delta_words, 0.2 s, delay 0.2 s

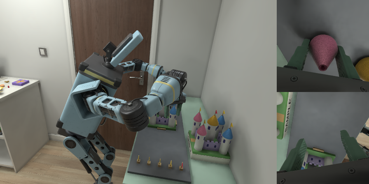R 203 460 781, 0 100 1, -92 1 -39, 64. L 296 668 1463, 1 100 0, -62 1 -79, 48. Base. Camera 1570, 2 40 92, 100 -5 0

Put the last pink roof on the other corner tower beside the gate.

R right 0 L left 30 up 43 near 69 tipaway 0 close 4 B500500500
